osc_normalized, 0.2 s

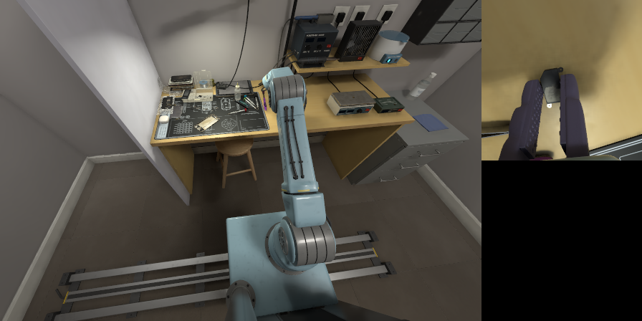R 707 -126 16, -9 -33 -94, -97 26 0, 17. Base. Camera 11 176 612, 56 -7 -83, -12 -99 0

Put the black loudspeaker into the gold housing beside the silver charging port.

[0.001, 0.009, 0.044, 0.000, 0.000, 0.000, 0.60, 0.000, 0.000, 0.000]
